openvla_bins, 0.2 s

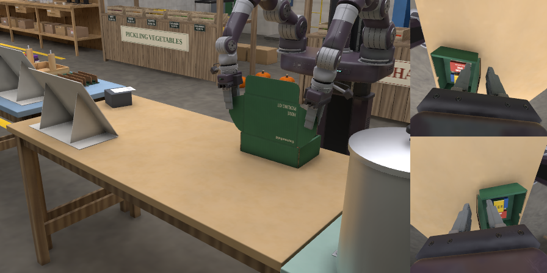R 106 -122 1630, 13 96 27, 65 -28 71, 36. L 360 -46 1431, -11 88 46, -64 29 -71, 36. Base. Camera 662, 0 -93 -36

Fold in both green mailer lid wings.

128 128 127 128 128 128 1 128 129 128 128 128 128 1 128 128 128
